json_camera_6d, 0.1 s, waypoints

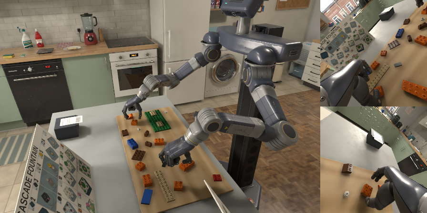R -152 59 1253, 3 88 48, -99 -2 12, 54, tips 15 12 124, 24 82 125, 6 82 125, -10 40 66, -21 39 60. L 59 222 848, 4 87 48, 100 -3 -4, 32, tips 16 -14 108, 16 -79 109, 6 -44 74, -10 -40 66, -21 -39 60. Base. Camera 699, -3 -88 -47
{"right": {"position": [-0.152, 0.059, 1.253], "rotation": [-0.114, 0.477, -0.872, -0.993, -0.025, 0.116], "gripper": 0.054, "thumb": [0.015, 0.012, 0.124], "index": [0.024, 0.082, 0.125], "middle": [0.006, 0.082, 0.125], "ring": [-0.010, 0.040, 0.066], "little": [-0.021, 0.039, 0.060]}, "left": {"position": [0.059, 0.222, 0.848], "rotation": [0.020, -0.484, 0.875, 0.999, -0.026, -0.038], "gripper": 0.032, "thumb": [0.016, -0.014, 0.108], "index": [0.016, -0.079, 0.109], "middle": [0.006, -0.044, 0.074], "ring": [-0.010, -0.040, 0.066], "little": [-0.021, -0.039, 0.060]}, "base": [0.000, 0.000, 0.000]}

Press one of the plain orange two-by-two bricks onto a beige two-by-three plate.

{"right": {"position": [-0.152, 0.059, 1.253], "rotation": [-0.113, 0.474, -0.873, -0.993, -0.030, 0.112], "gripper": 0.054, "thumb": [0.015, 0.012, 0.124], "index": [0.024, 0.082, 0.125], "middle": [0.006, 0.082, 0.125], "ring": [-0.010, 0.041, 0.066], "little": [-0.021, 0.039, 0.059]}, "left": {"position": [0.067, 0.240, 0.816], "rotation": [0.047, -0.475, 0.879, 0.998, -0.016, -0.063], "gripper": 0.033, "thumb": [0.015, -0.015, 0.108], "index": [0.016, -0.079, 0.109], "middle": [0.006, -0.044, 0.073], "ring": [-0.010, -0.040, 0.066], "little": [-0.021, -0.039, 0.060]}, "base": [0.000, 0.000, 0.000]}
